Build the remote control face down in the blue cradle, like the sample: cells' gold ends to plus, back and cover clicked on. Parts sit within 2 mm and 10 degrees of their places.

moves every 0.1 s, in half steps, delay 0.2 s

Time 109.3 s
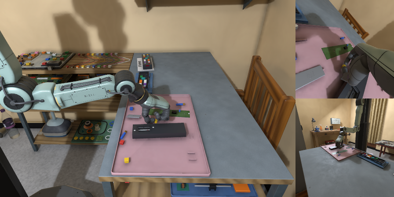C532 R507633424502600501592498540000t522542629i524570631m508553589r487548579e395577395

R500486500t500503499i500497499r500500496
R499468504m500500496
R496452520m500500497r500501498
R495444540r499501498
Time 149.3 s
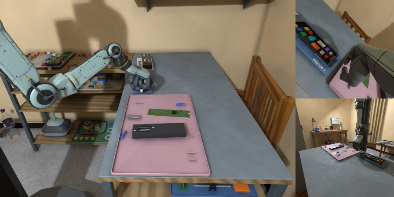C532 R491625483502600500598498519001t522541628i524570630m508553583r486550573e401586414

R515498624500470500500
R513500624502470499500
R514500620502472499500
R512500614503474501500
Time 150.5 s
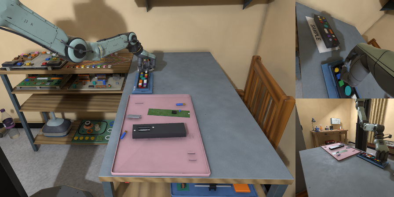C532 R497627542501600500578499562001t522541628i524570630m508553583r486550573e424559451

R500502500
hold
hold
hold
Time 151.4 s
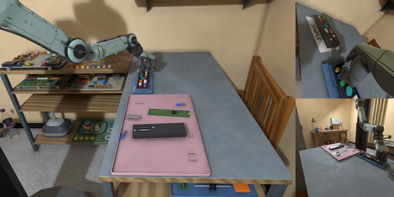C532 R497628542501600501578498562001t522541628i524570630m508553583r486550573e424559451

R500504500i500498500m500500499
Rt500501500i500499500m500500499
Rt500499500i500501500m500500501
Rm500500501
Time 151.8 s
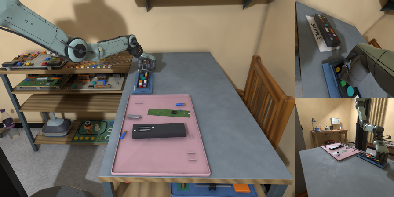C532 R497629542501600501578498562001t522541628i524569630m508553583r486550573e424559451

Rt500498500i500502500
hold
Rt500498500i499503500
Rt500499500
hold
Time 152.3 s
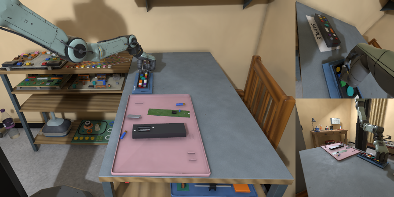C532 R497629542501600501578498562004t522539628i524571630m508553583r486550573e424559451

Ri500501500
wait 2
R503486490500498500500i499501500
R507472477500496500500
R515468446500490500500i500501500m500500502r500499503
R523476418500484500500m500499504r500499504
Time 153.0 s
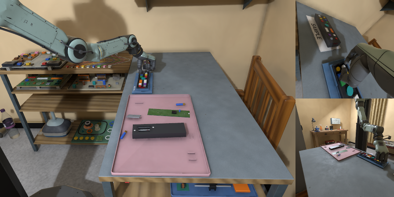C532 R497629542501600501578498563006t522538628i524573630m508553583r486550573e424560450

R530488397500480500500m500499504r500499505
R533498387498478501500m500500503
R534502383499478503500m500500503r500500502
R536500382499478503500
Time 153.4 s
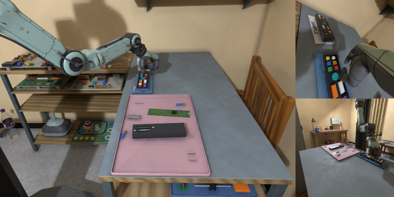C532 R502623526502600502571497571006t522538628i524574630m508552587r486548577e423569438

R535500380500476500500i500500501r500500501
R535500380500476500500
R535502380499478503500
R536500382499478503500
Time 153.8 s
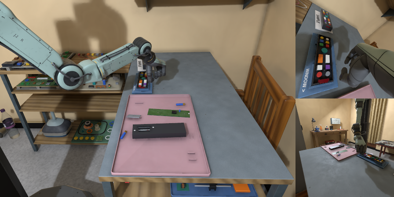C532 R510623500502600502557497582006t522538628i524575630m508552590r486548579e424575423

R534502383498476501500
R534500383498476501500
R536500382498478501500
R534504385499478503500
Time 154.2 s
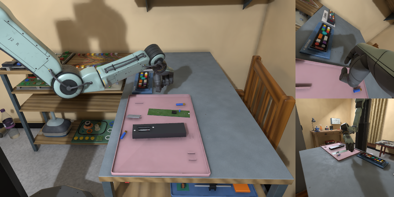C532 R517623474501600502542498591006t522538628i524575631m508552590r486548580e429576412

R529516399499480503500
R525524419500486500500
R515526451498492501500
R507522477498496501500
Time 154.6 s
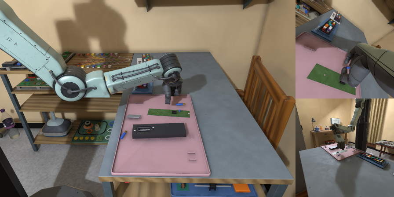C532 R523624452501600502528498596006t522538628i524575631m508552590r486548580e436573402

R502512493
R499504498
R500500500
hold
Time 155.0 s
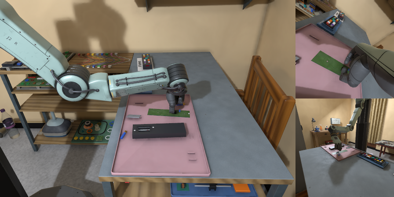C532 R526629442500600502522498598006t522538628i524575631m508552590r486548580e439571400

hold
R500504500
R500508500
R500514500
R500516500
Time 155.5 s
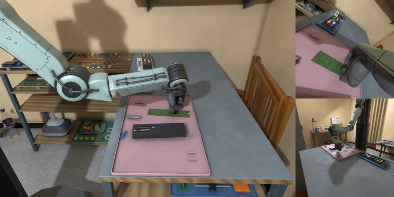C532 R526630442500600502522498598006t522538628i524575631m508552590r486548580e439571400

R500514500
R500510500
R500508500
hold
